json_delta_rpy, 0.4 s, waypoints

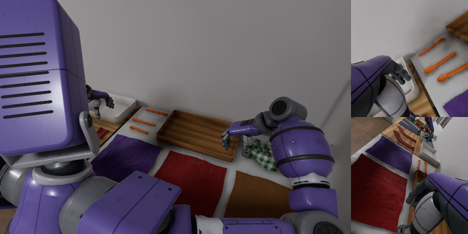R 475 -308 973, 0 0 -100, 17 99 0, 45, tips 15 17 124, 21 76 126, 4 77 125, -12 77 122. L 520 332 941, -1 0 -100, -100 0 1, 79, tips 15 0 125, 21 -94 126, 4 -94 125, -13 -94 122. Base. Camera -10 -309 1468, 71 34 -61, 41 -91 -3

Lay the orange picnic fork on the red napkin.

{"right": {"position": {"x": -0.1, "y": 0.0, "z": 0.2}, "rotation": {"roll": 0.1, "pitch": 0.0, "yaw": 0.0}, "thumb": {"thumb_x": 0.0, "thumb_y": -0.3, "thumb_z": 0.0}, "index": {"index_x": 0.0, "index_y": 0.1, "index_z": 0.0}, "middle": {"middle_x": 0.0, "middle_y": 0.1, "middle_z": 0.0}, "ring": {"ring_x": 0.0, "ring_y": 0.4, "ring_z": -0.1}}, "left": {"position": {"x": 136.0, "y": -83.9, "z": -44.6}, "rotation": {"roll": -0.1, "pitch": -0.4, "yaw": 0.0}, "thumb": {"thumb_x": 0.1, "thumb_y": 0.1, "thumb_z": 0.0}, "index": {"index_x": 0.0, "index_y": -0.3, "index_z": 0.0}, "middle": {"middle_x": 0.0, "middle_y": -0.2, "middle_z": 0.0}, "ring": {"ring_x": 0.0, "ring_y": -0.3, "ring_z": 0.0}}, "base": {"forward": -0.1, "left": -0.1, "turn_left": 0.0}}
